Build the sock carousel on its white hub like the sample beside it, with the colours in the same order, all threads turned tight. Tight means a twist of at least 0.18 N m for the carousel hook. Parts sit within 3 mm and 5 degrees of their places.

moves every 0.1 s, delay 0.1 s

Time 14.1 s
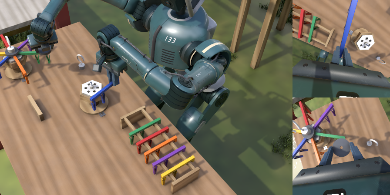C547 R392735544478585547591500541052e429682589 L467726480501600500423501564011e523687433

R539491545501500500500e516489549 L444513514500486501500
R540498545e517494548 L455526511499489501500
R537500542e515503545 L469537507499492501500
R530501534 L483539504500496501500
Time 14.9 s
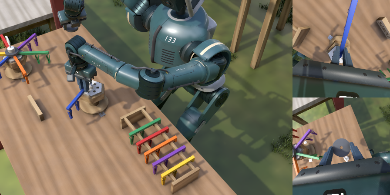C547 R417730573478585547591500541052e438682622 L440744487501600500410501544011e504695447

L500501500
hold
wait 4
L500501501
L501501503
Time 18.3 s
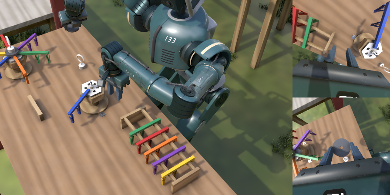C547 R418730574479585548591500541052e438682622 L475740474499600500424499565032e529694427

L557504476500513499500
L556512477500512499500
L552520479500511499500
L543527483500509499500
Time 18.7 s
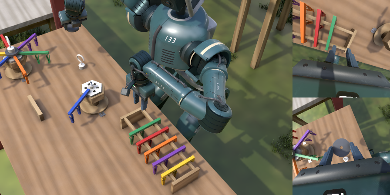C547 R418730574479585548591500541052e438682622 L498743464499600500437500578032e553699417

L531528488500507499500
L517520493
L507510497
hold
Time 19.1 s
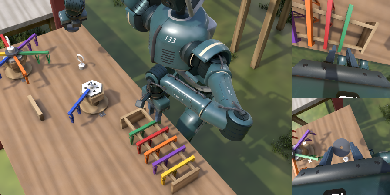C547 R418730574479585548591500541052e438682622 L510753459500600500444500583032e570707416

L500501500
hold
hold
L500501500500502500500
L500504500
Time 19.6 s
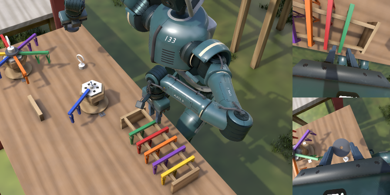C547 R418730574479585548591500541052e438682622 L510753459500600500444500583032e571707416

L500509500
L500512500e501502500
L500513500e501502500
L500511500500500500488e501501500
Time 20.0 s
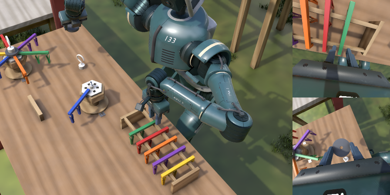C547 R418730574479585548591500541052e438682622 L510757459500600500445500584032e571708416

L500508500e500502500
hold
hold
hold
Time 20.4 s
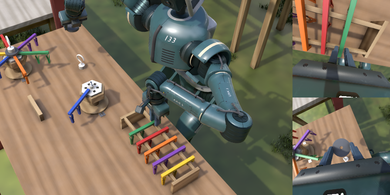C547 R418730574479585548591500541052e438682622 L510760459500600500445500584020e571709416

L500500500500500500480
hold
hold
hold
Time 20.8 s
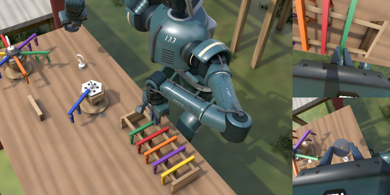C547 R418730574479585548591500541052e438682622 L510760459500600500445500584011e571709416

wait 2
L500495500
L500488500
L499473500500501500500
L498458500500503500500
L495448503500509500500
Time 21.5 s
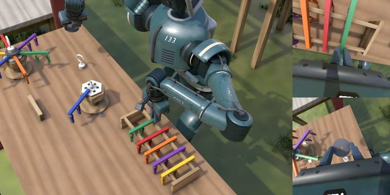C547 R418730574479585548591500541052e438682622 L509754459500600500445500584011e571707416

L491445507500518500500
L484452512500532500500e470476505
L478463516500544500500e463480506
L474479519500551500500e463483507
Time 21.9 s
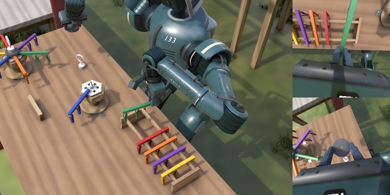C547 R418730574479585548591500541052e438682622 L506732462500600500470500595011e563698417

L472492520500553500500e463487509
L472499520500554500500e463494509
L472500521500555501500e467493510
L472500521500556501500e468494511
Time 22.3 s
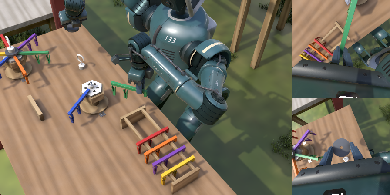C547 R418730574479585548591500541052e438682622 L494727471501600500544500590011e546693421

L473500520500555501500e469494513
L473501520500555500500e470495514
L472500520500555500500e469498515
L472500521501555501500e472495517
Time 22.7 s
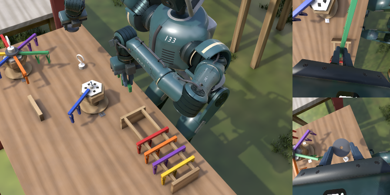C547 R418730574479585548591500541052e438682622 L483727480501600500596499529011e533690426

L472500521501555501500e473496518
L473499520500555501500e471502519
L473500520500556501500e474499520
L473504520500555501500e476499521
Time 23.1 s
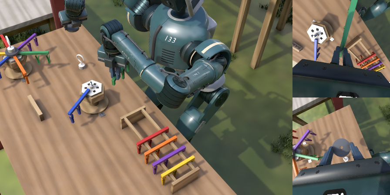C547 R418730574479585548591500541052e438682622 L471727488500600500587500451011e520689434

L473509519500553501500e476506519
L476522517500547500500e476518515
L481533514500537500500e481522510
L489538508501524500500e489522503
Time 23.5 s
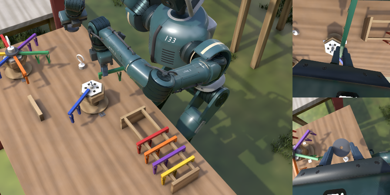C547 R418730574479585548591500541052e438682622 L460731497500600500529499404011e509692442

L495534504501512501500
L499522501500505501500
L500510500
L500502500
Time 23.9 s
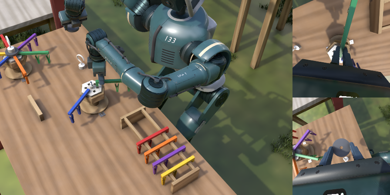C547 R418730574479585548591500541052e438682622 L456745499500600500506500400011e506700443

hold
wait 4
L500501500
L500502500
L500504500
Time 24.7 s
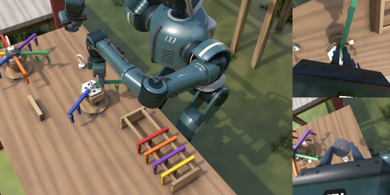C547 R418730574479585548591500541052e438682622 L456746499500600500506500400011e506700443

L500505500500499500500
L500506500
L501506500
L501506500
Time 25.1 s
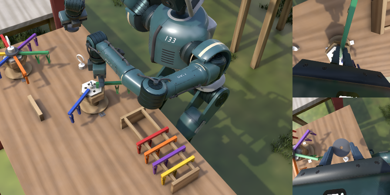C547 R418730574479585548591500541052e438682622 L456748499500600500507500400011e506701443

L500506500
L500506500
L500506500
L500505500500500500511
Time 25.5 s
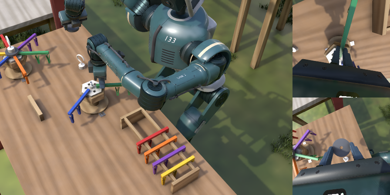C547 R418730574479585548591500541052e438682622 L457750499500600500507500400011e506703442

L500503500
hold
hold
hold
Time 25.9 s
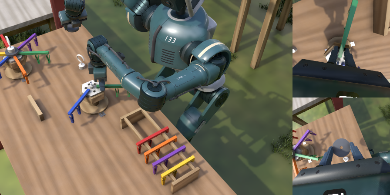C547 R418730574479585548591500541052e438682622 L457752499500600500507500400022e506703442

hold
L501494500500499500500
L502487498500496500500
L507477493500487500500
L514472488500476500510e514481491
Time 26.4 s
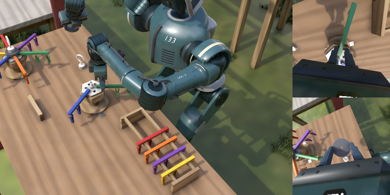C547 R418730574479585548591500541052e438682622 L457748498500600500511500401022e506702442

L522478482500463500500e522482484
L527489478500453499500e527488479
L530497475500447499500e532492476
L532499474500445499500e535492477
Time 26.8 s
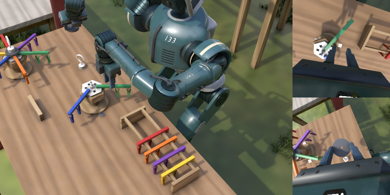C547 R418730574479585548591500541052e438682622 L467740490500600500564500423032e515696435

L532500474500444500500e538493478
L531500474500444500500e539494480
L531500474500445499500e540494483
L531500474500445499500
